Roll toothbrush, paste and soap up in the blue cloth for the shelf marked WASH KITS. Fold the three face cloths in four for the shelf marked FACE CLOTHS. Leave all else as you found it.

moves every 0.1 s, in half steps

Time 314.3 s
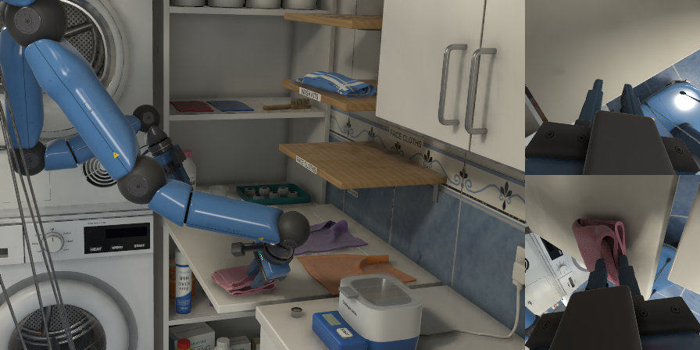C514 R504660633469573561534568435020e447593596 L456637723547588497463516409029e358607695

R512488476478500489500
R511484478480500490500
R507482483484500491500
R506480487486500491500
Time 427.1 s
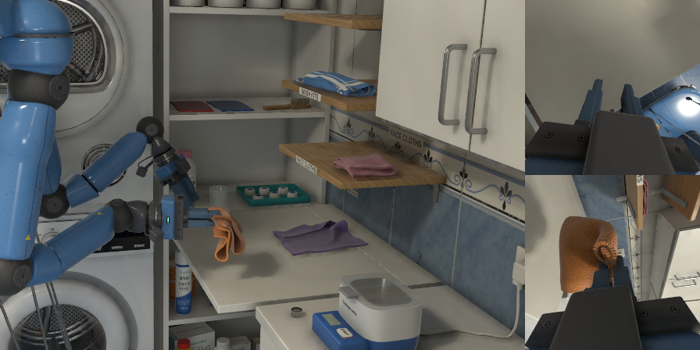C514 R484627648599502510502400500010e385634574 L460644728550587497464518409029e370637701

R515454526501500496500
R514456528502500494500
R514456528
R516456528499500496500
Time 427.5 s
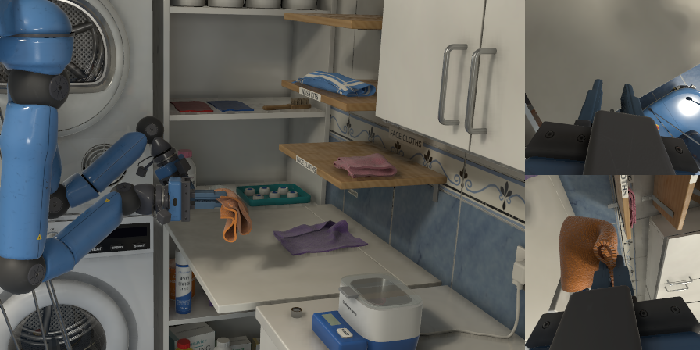C514 R487617654600500510500400500010e390636581 L460644728550587497464518409029e370637701

R516458528499500496500
R518458529501500496500
R518458529502500494500
R518458529
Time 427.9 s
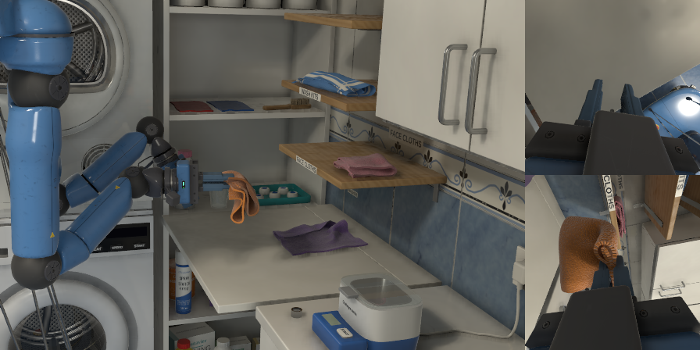C514 R491609660600498510498400499010e395638590 L460644728550587497464518409029e370637701

R519458531499500496500
R519458531
R519460531501498496500
R521460532502498494500
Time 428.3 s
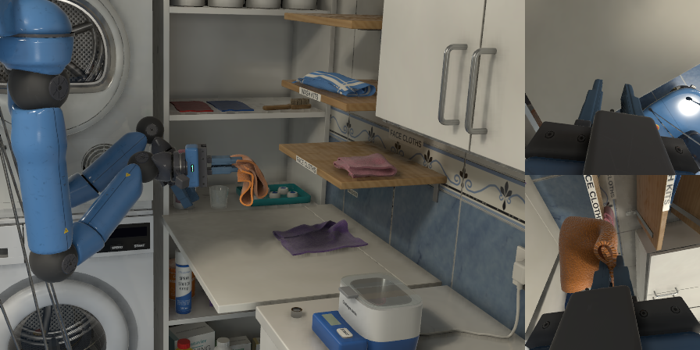C514 R495600666599496510496400500010e401638600 L460644728550587497464518409029e370637701

R523462533
R523462533499500496500
R521462532
R521464532501500496500
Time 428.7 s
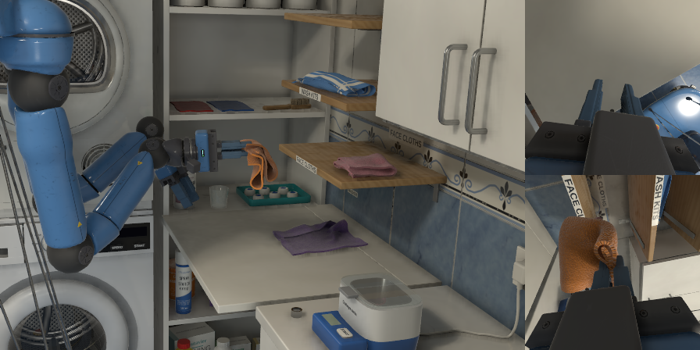C514 R501591674599494510494400500010e407636610 L460644728550587497464518409029e370637701

R520468529502500494500
R514476521
R508484513
R504492508
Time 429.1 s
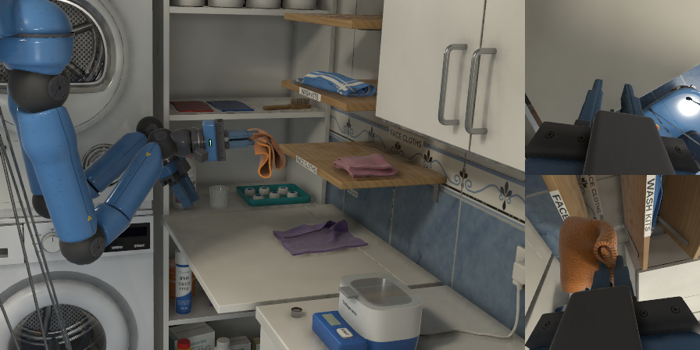C514 R505586679599492510492400499010e411634617 L460644728550587497464517409029e370637701

hold
hold
hold
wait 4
R507494504
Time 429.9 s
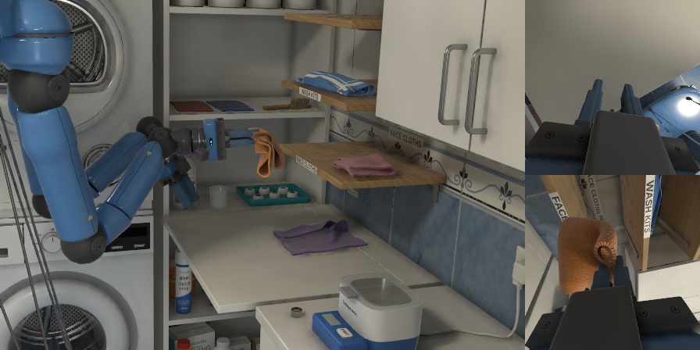C514 R505585680599492510492400499010e411634617 L460644728550587497464518409029e370637701

R518490510499500496500
R530484518500500494500
R538478525502500492500
R545476529502500492500
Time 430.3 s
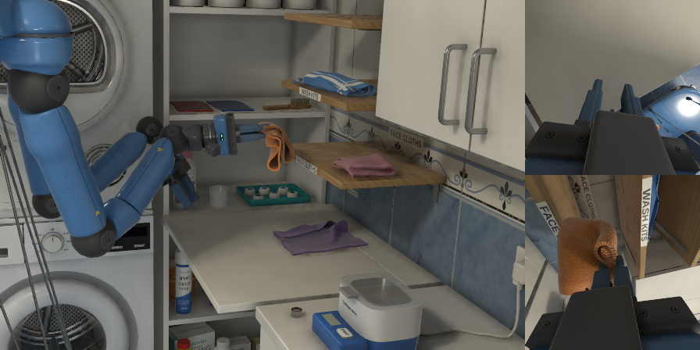C514 R512581684599488510488401498010e415632622 L460644728550587497464518409029e370637701

R549478530500500492500
R552482527500500492500
R552486527500500492500
R555488524
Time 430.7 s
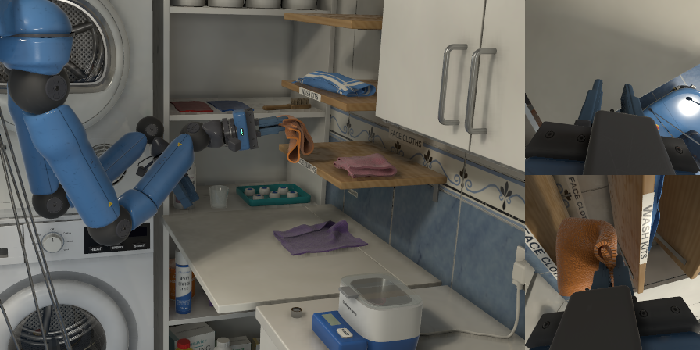C514 R524578690598483509483401498010e423628629 L460644728550587497464518409029e370637701

R556492522
R556496522501498498500
R555498524
R558496522
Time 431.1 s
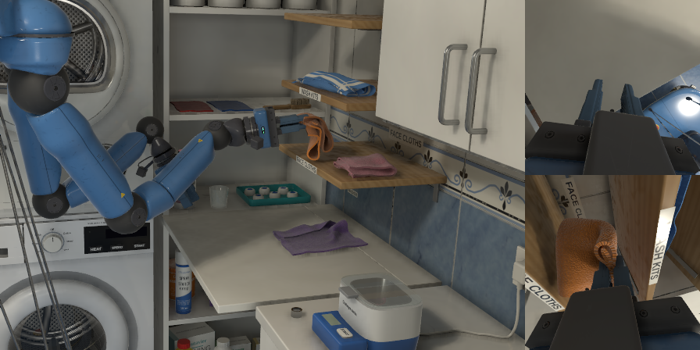C514 R537577695598483510483401498010e431622634 L460644728550587497464518409029e370637701

R559496521
R559498521
R558498522
R558498522
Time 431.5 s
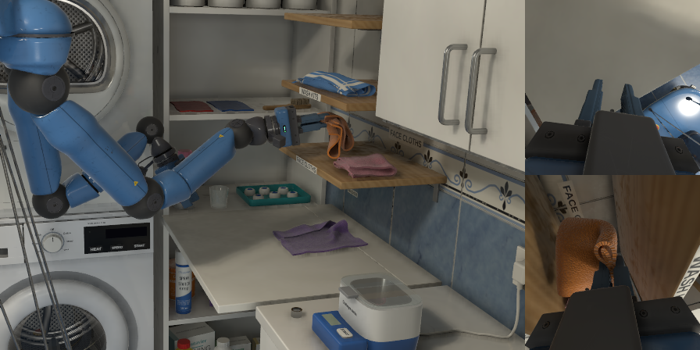C514 R551577699598483510483402498010e440615639 L460644728550587497464518409029e370637701

R557500520500500500500
R557500520
R559500521499500502500
R559502521
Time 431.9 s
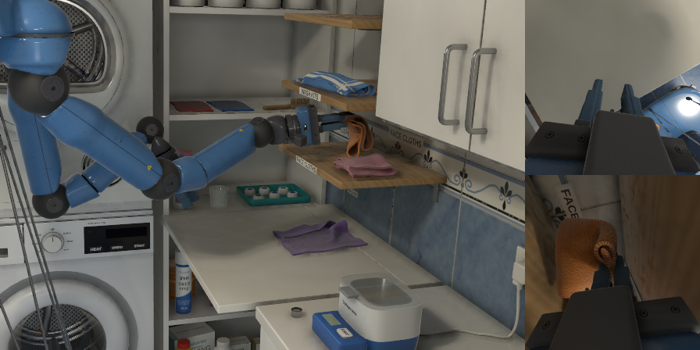C514 R564577704598484509484401498010e448605644 L460644728550587497464518409029e370637701

R556504522
R555504519499500502500
R549502518
R536502513
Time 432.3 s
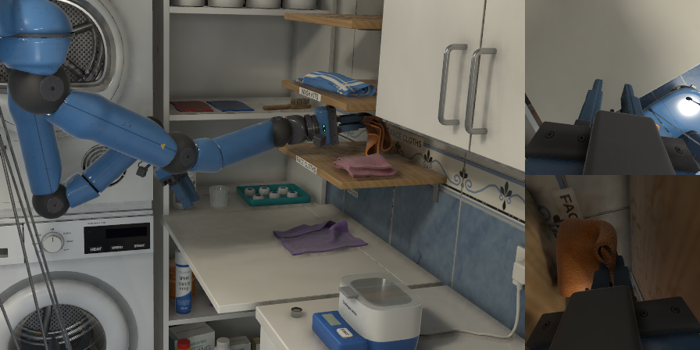C514 R575578707599485509486401499010e457590649 L460644728550587497464518409029e370637701

R522502509500498500500
R510500503
hold
hold
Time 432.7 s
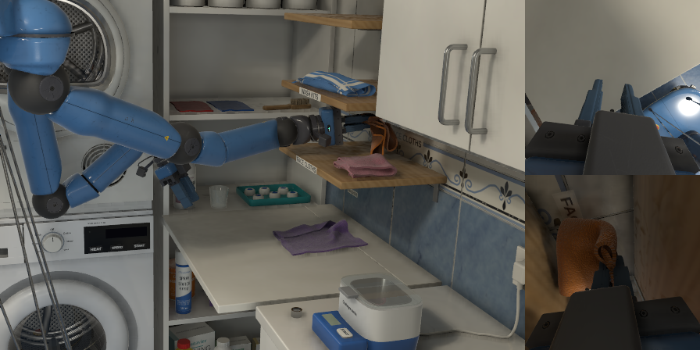C514 R578579709599486510486401498010e460585650 L460644728550587497464518409029e370637701

hold
hold
hold
hold
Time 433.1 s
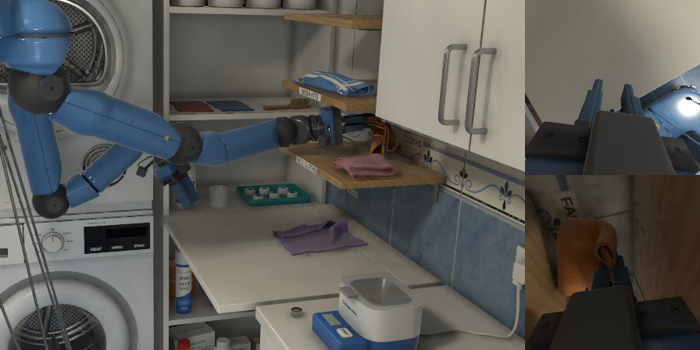C514 R578579709599486510486401498010e460585650 L460644728550587497464517409029e370637701

hold
hold
R498502499499500502500
R496506499499500504500
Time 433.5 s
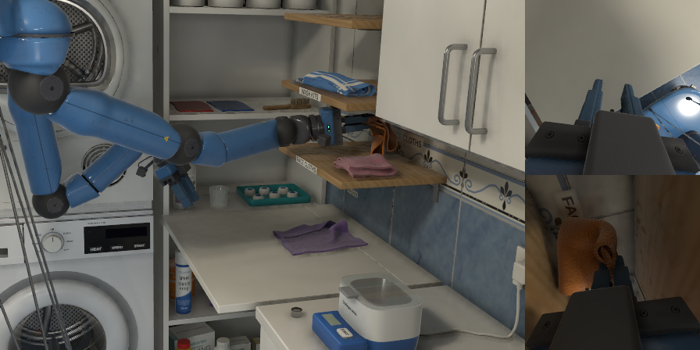C514 R577579709599488510488401499010e460585650 L460644728550587497464518409029e370637701

R492514498500500506500
R490520497500500508500
R489520496498502512500
R487522496498500514500
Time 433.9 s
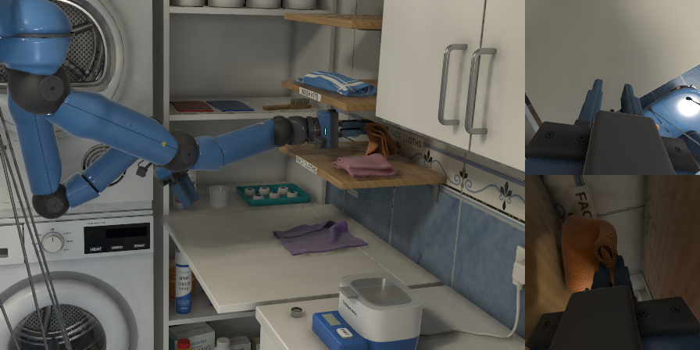C514 R575583708599495510495400499010e458589649 L460644728550587497464517409029e370637701

R486522498498500514500
R485524495499500516500
R482522496498500518500
R480522496496500518500
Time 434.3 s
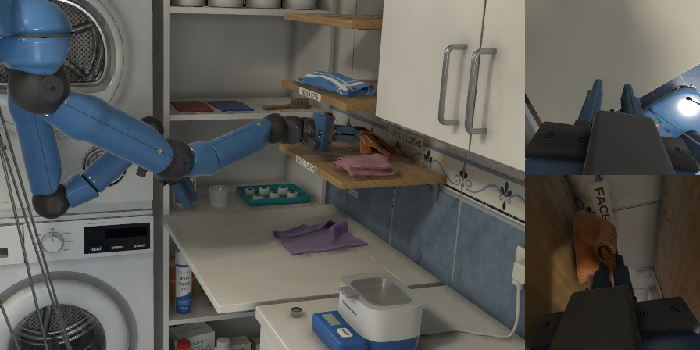C514 R572588707599507510507400501010e455594648 L460644728550587497464517409029e370637701

R480520496498500518500
R481520494498500518500
R481520494497500516500
R481520494497500516500
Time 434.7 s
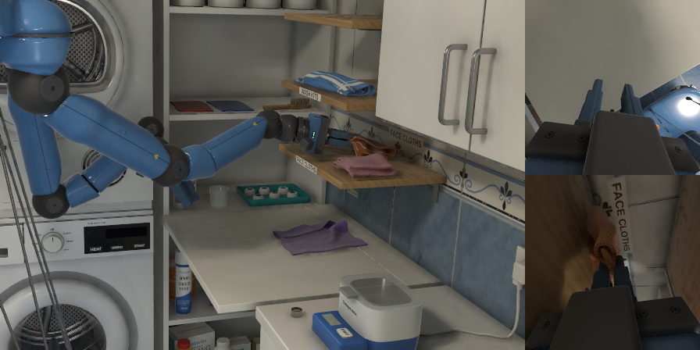C514 R568592706598518510517402502010e453597647 L460644728550587497464517409029e370637701

R480520491498500518500
R480518491498500518500
R481516494499500516500
R481514494498502514500
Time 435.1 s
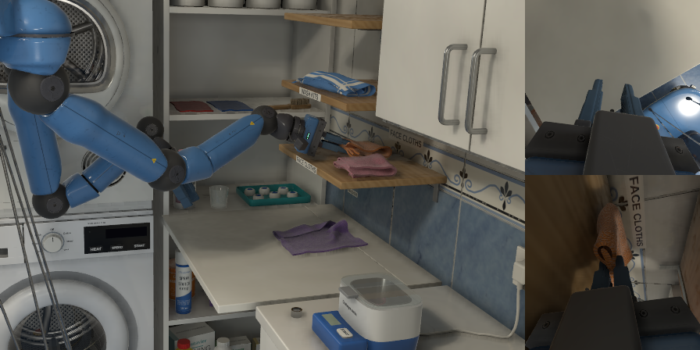C514 R563596705595529510529404503010e451600646 L460644728550587497464518409029e370637701

R485510495498502512500
R490508497500500508500
hold
hold
R500500500499500502500
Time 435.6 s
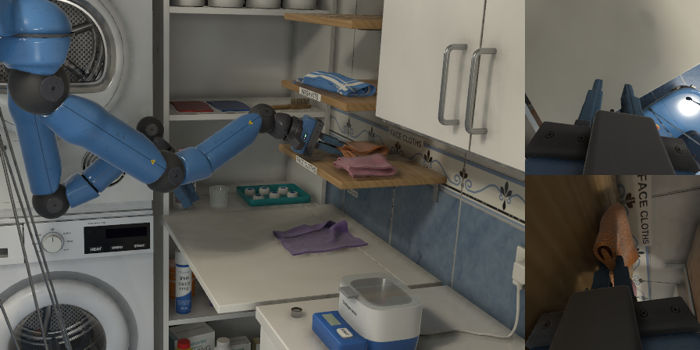C514 R561598704594534509534406503010e451601646 L460644728550587497464518409029e370637701

hold
R500500500500500500519
R500498500
R500496500
R502494501
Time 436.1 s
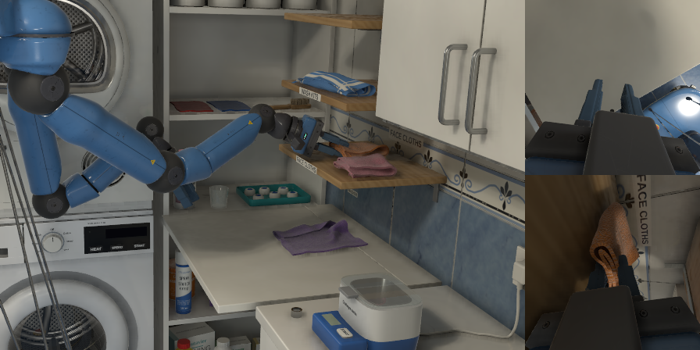C514 R561597704594534509534406503026e451601646 L460644728550587497464518409029e370637701

hold
R501496498
hold
hold
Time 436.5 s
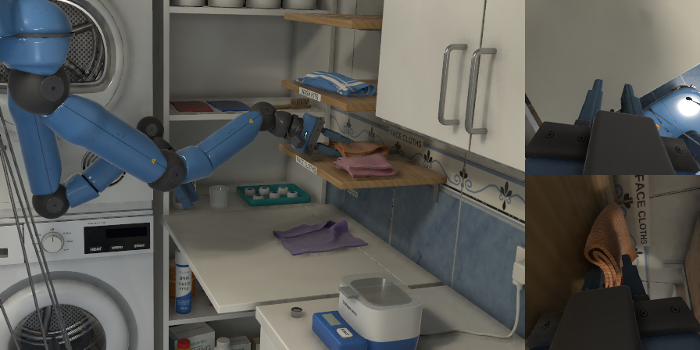C514 R561597704593534509534406503029e451600646 L460644728550587497464518409029e370637701

hold
hold
hold
R502500501
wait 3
R489500496
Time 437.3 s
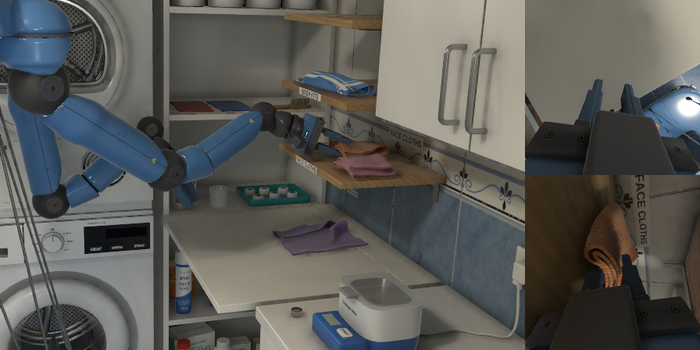C514 R562597704594534509534406503029e451600646 L460644728550587497464518409029e370637701

R477500493
R460500487
R447498483
R437498480
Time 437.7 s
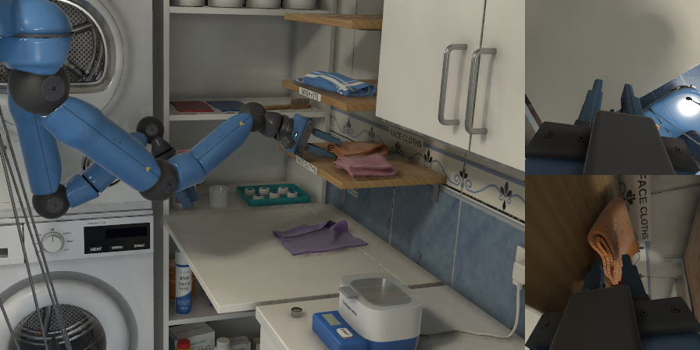C514 R553597702593534510534406503029e446607644 L460644728550587497464517409029e370637701

R434496477
R432496476
R434494477
R438490478
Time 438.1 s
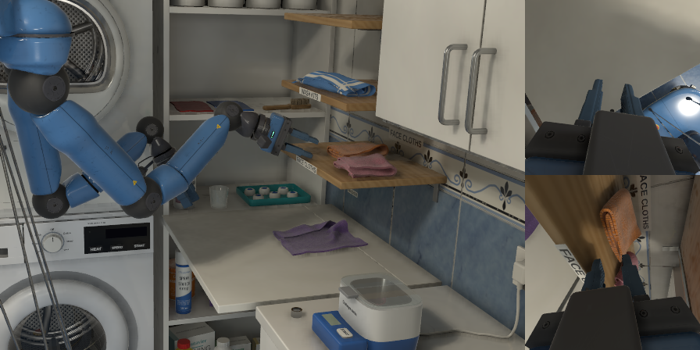C514 R538596697593534510534406503029e437616640 L460644728550587497464517409029e370637701

R443488480
R457490484
R472494489
R487498494
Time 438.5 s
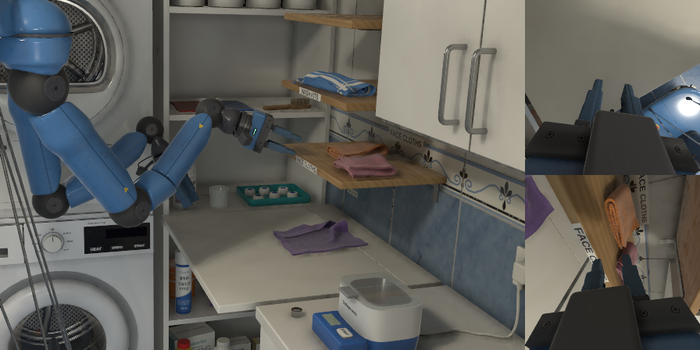C514 R528594693594534509534406503029e432620637 L460644728550587497464518409029e370637701

hold
hold
R497502501503502503503
R492506500509502505504
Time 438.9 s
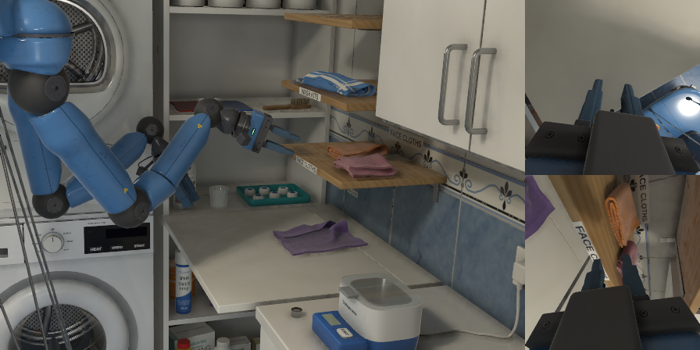C514 R528594693593535509535406502029e432620638 L460644728550587497464518409029e370637701

R484514497514504509500
R480520496517506512506
R480524498520508515500
R480526498524508516500
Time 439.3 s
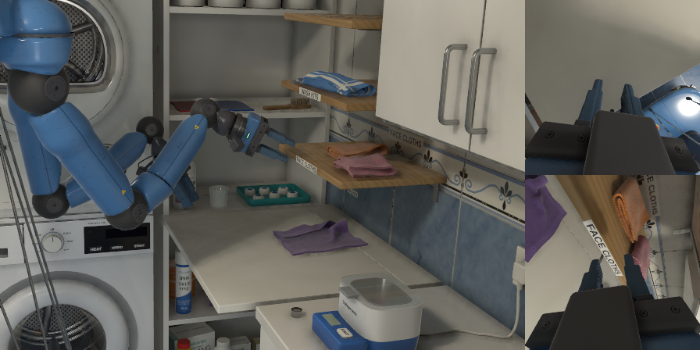C514 R524598693591541510542410488035e431621636 L460644728550587497464518409029e370637701

R482528498524508516500
R484530499524508516503
R485532502524508516500
R489534503523508514500
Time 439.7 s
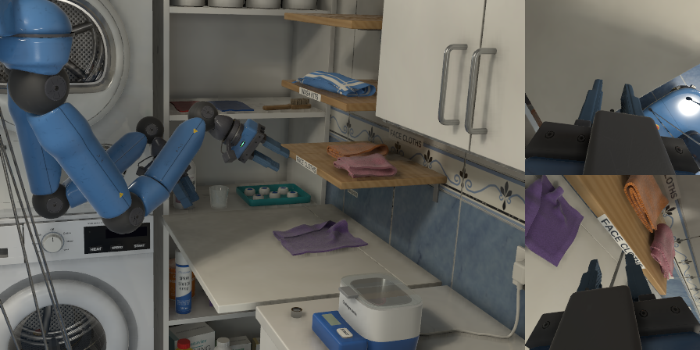C514 R520605693586549513551420469038e429623635 L460644728550587497464518409029e370637701

R491534503523508514500
R492534506524508516503
R494536506524510518500
R496536505522512517500
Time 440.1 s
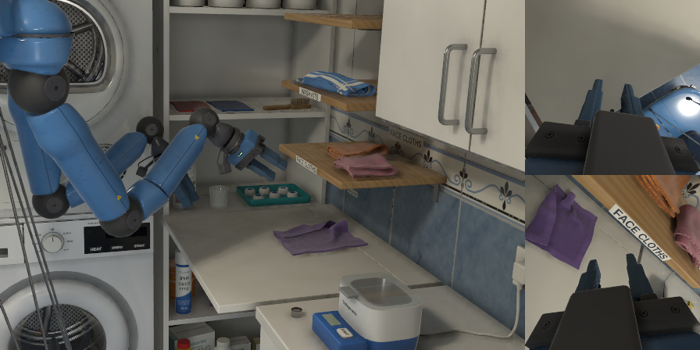C514 R518612694581556517557433452041e429624633 L460644728550587497464518409029e370637701

R498538506518514516500
R500540506517514518503
R503542509517516518500
R505544510517516518500
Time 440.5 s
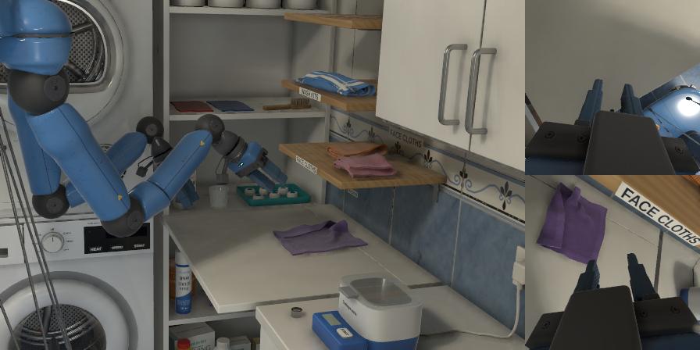C514 R518620695576563517558447438044e430623633 L460644728550587497464518409029e370637701

R507544513517514518500
R508546513517514518504
R510548514517516518500
R512548514517516518500
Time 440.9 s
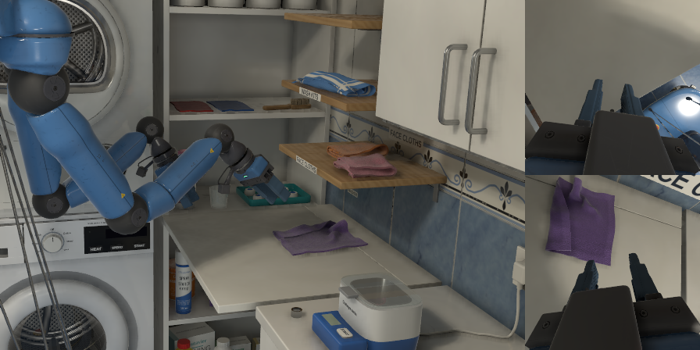C514 R521632698568571517555466424048e432622634 L460644728550587497464518409029e370637701

R512550514518516516500
R514552515518516516500
R515552517519514519500
R517552518517514518503
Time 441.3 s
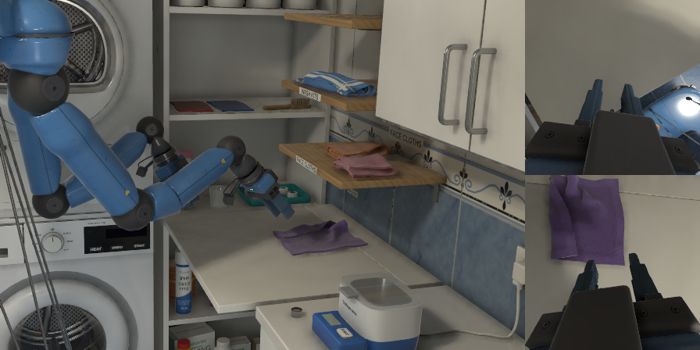C514 R524643702561577520549484414048e435620635 L460644728550587497464518409029e370637701

R522554517514514517500
R527554521510514516500
R533556523507514513500
R537552522505512510500
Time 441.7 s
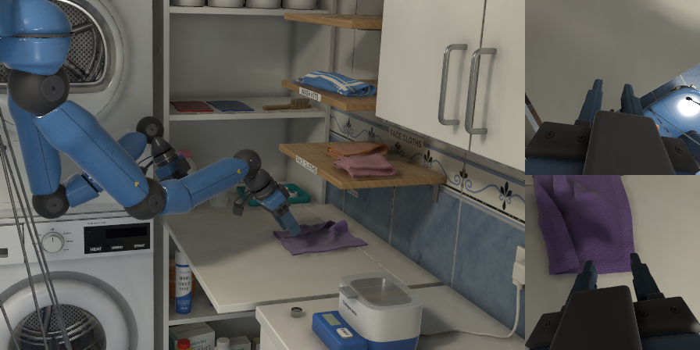C514 R530656706554582520539497408051e442614639 L460644728550587497464518409029e370637701

R528540517503508509500
R517526512502504507500
R509512505501502503500
hold
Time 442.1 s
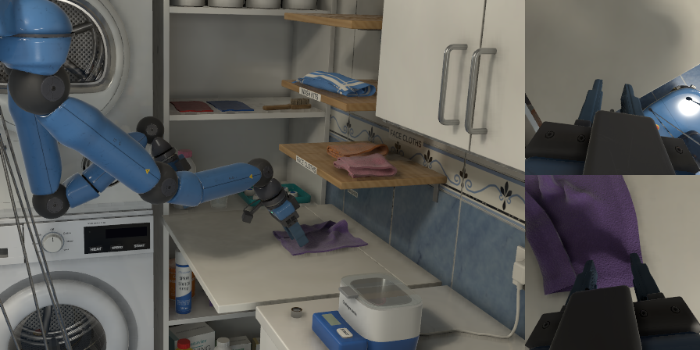C514 R535662709550584519535500406051e447606643 L460644728550587497464518409029e370637701

hold
hold
hold
R500502500
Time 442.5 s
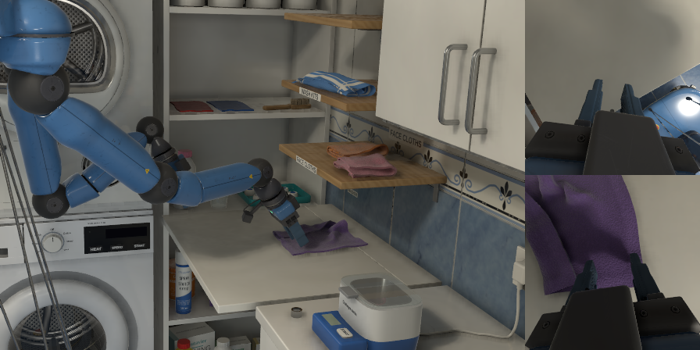C514 R535662709551584520535500406051e447607643 L460644728550587497464518409029e370637701

R500504500
R499506502
R499506502
R500508500
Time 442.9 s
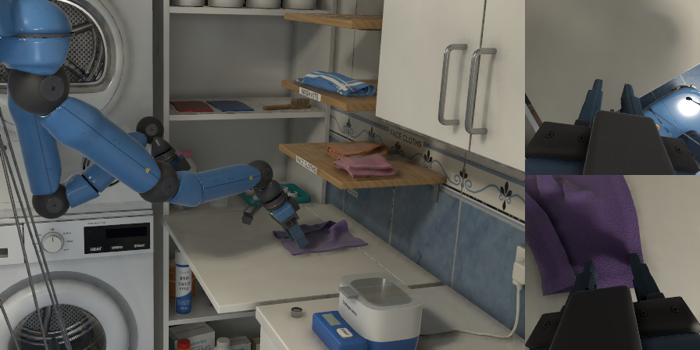C514 R535664709551584520535500406051e447606643 L460644728550587497464518409029e370637701

R500510500
R500510500
R500508500
R500506500
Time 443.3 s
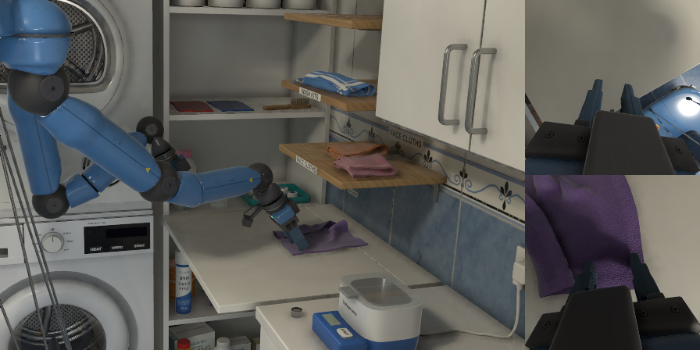C514 R535665709551584520535500406051e448606643 L460644728550587497464518409029e370637701

R500498500
hold
R500502500
hold
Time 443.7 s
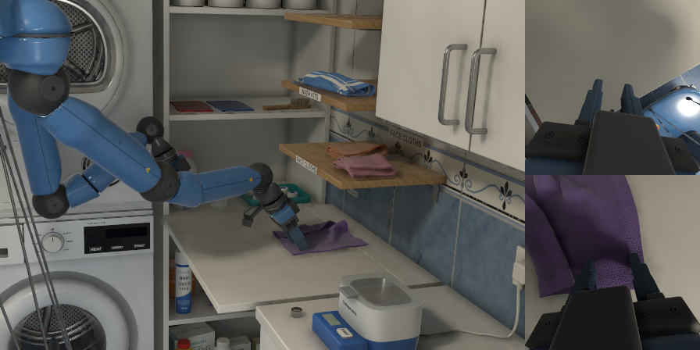C514 R535665709551584519535500406051e448606643 L460645728550587497464517409029e370637701

hold
hold
R499500497
R496500492
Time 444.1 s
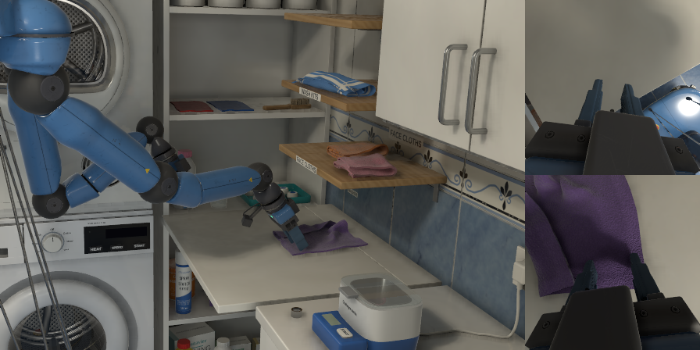C514 R535665709551584520535500406051e447606643 L460644728550587497464518409029e370637701

R490502484
R485502474
R481500467
R479500462
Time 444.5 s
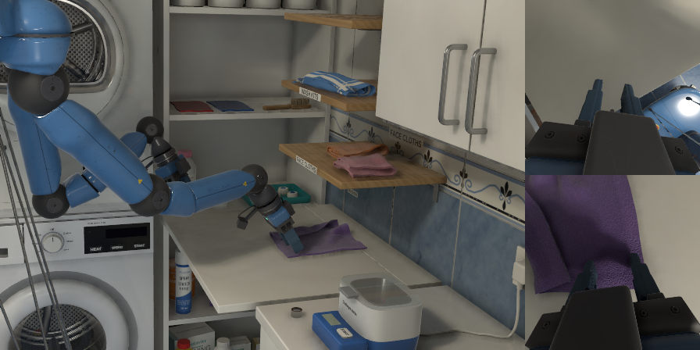C514 R531665703551584520536500407051e443613638 L460644728550587497464517409029e370637701

R477502461
R477502461
R478500464
R478502464500498500500
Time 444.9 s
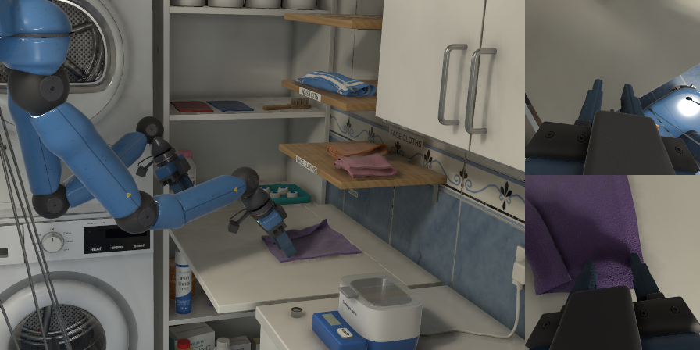C514 R526665695551584520536501407051e437621631 L460644728550587497464517409029e370637701

R477502461
R477502461
R477502461
R479502462
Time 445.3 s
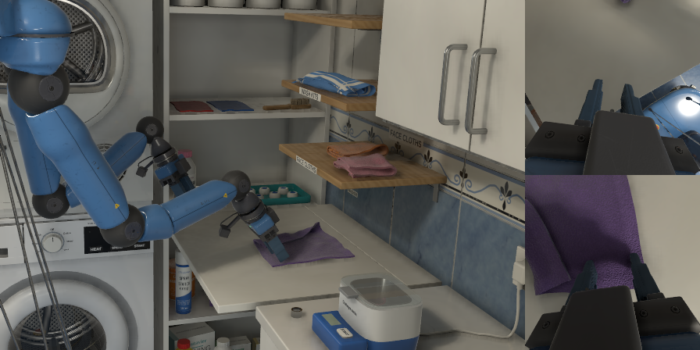C514 R520665687551584520536501407051e431626624 L460644728550587497464517409029e370637701

R479502462
R476502463
R476502463
R479502462
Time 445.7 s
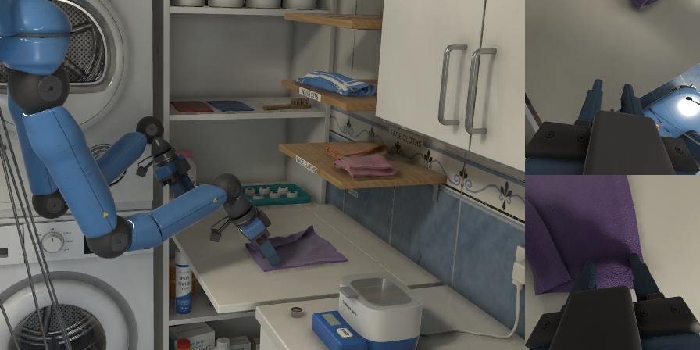C514 R515665678551584520536501407051e425631618 L460644728550587497464517409029e370637701

R479502462
R479502462498498499500
R477502461
R477500461
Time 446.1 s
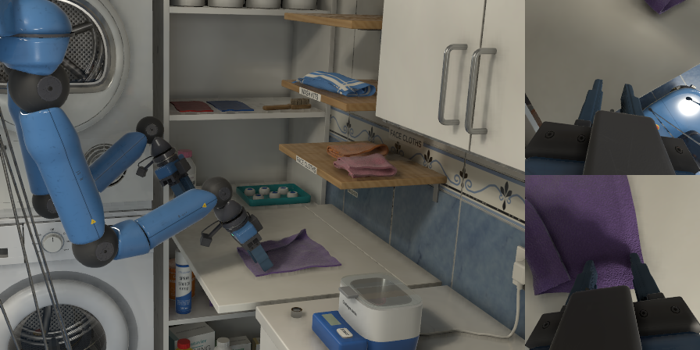C514 R510665670551584520537500407051e419634612 L460644728550587497464517409029e370637701

R479500462
R479502462
R476502463
R476500463
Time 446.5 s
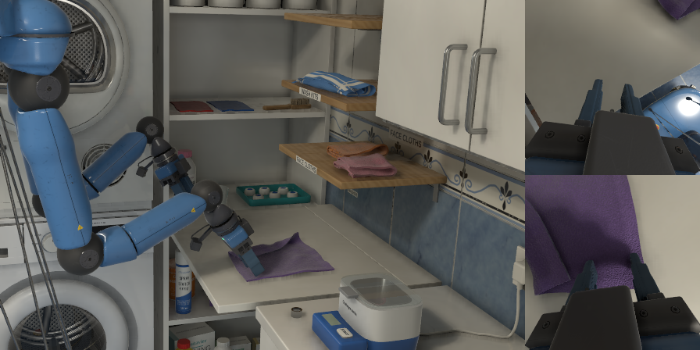C514 R504665662551584520537500407051e412636606 L460644728550587497464517409029e370637701

R479500462
R479502462
R478502464
R479500462499498502500
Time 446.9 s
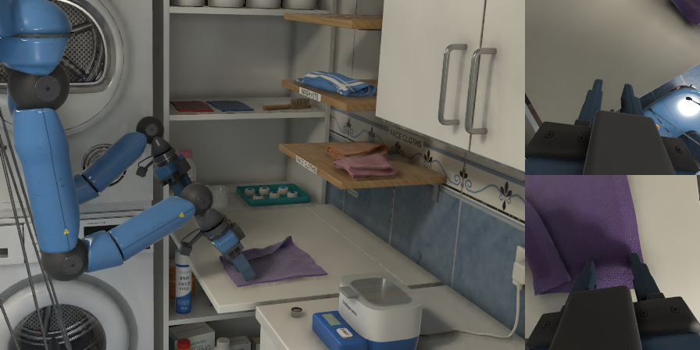C514 R499665654551584520538500407051e406637601 L460644728550587497464517409029e370637701

R479500462
R476502463500500500500
R476502463
R477500461500500500500
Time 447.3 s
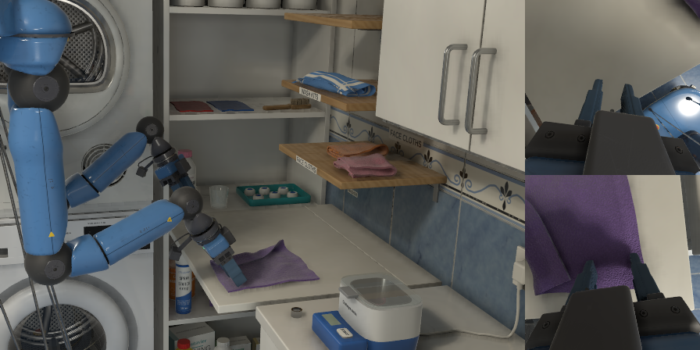C514 R494665646550584521538500408051e399638596 L460644728550587497464517409029e370637701

R479500462
R479502466
R484502472
R488500479
